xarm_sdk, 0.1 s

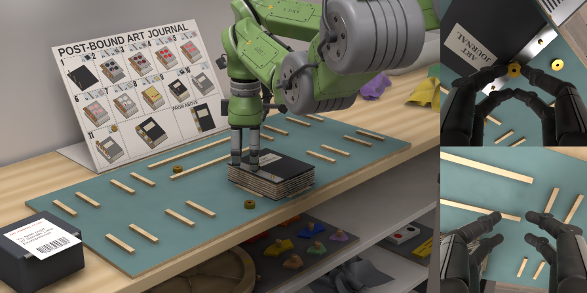R 560 -108 85, 0 0 -100, 27 -96 0, 32, tips 18 -24 147, 18 24 146, -18 24 146, -18 -24 147. L 407 56 69, 0 0 -100, -68 74 0, 16, tips 19 16 146, 18 -16 146, -18 -7 142, -18 7 142. Base. Camera -495 939 626, 69 -62 -38, -67 -74 -2
right.set_servo_cartesian([559.9, -107.7, 84.9, -179.9, -0.1, 15.7])
right.set_gripper_position(215)
right.move_thumb(18.5, -23.9, 146.6)
right.move_index(18.4, 24.0, 146.3)
right.move_middle(-18.4, 23.8, 146.4)
right.move_ring(-18.4, -23.6, 146.7)
left.set_servo_cartesian([407.2, 56.4, 69.2, 179.9, -0.1, -137.5])
left.set_gripper_position(105)
left.move_thumb(18.5, 16.0, 146.1)
left.move_index(18.4, -15.5, 145.7)
left.move_middle(-18.4, -6.8, 142.4)
left.move_ring(-18.4, 6.5, 142.5)
base.move(0.0, 0.0, 0.0)

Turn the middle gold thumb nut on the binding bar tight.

right.set_servo_cartesian([559.7, -107.6, 84.8, -179.9, -0.1, 15.7])
right.set_gripper_position(213)
right.move_thumb(18.5, -24.0, 146.5)
right.move_index(18.4, 24.1, 146.2)
right.move_middle(-18.4, 23.9, 146.4)
right.move_ring(-18.4, -23.7, 146.6)
left.set_servo_cartesian([411.6, 48.7, 69.5, 180.1, 0.1, -166.5])
left.set_gripper_position(4)
left.move_thumb(18.3, 6.5, 142.3)
left.move_index(18.4, -4.5, 141.7)
left.move_middle(-18.4, -4.6, 141.5)
left.move_ring(-18.4, 4.4, 141.6)
base.move(0.0, -0.2, 0.0)
